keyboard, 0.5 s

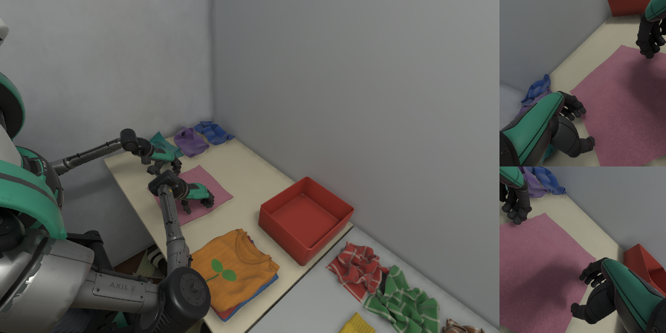R -142 668 573, 1 100 1, 68 -1 73, 46, tips 15 16 124, 21 78 126, 4 77 125, -13 78 122, -28 80 109. L -280 668 730, 0 100 0, -81 0 -59, 47, tips 15 -16 124, 21 -78 125, 4 -78 125, -13 -79 122, -27 -81 109. Base. Camera 707, 5 63 77, 100 -8 0

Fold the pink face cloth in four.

R> d18 f6 w14 q1 z6 thumb 0 -3 0 index 0 3 0 middle 0 3 0 ring 0 3 0 little 0 2 0 L> d19 f7 w15 z5 thumb 0 2 0 little 0 -2 0
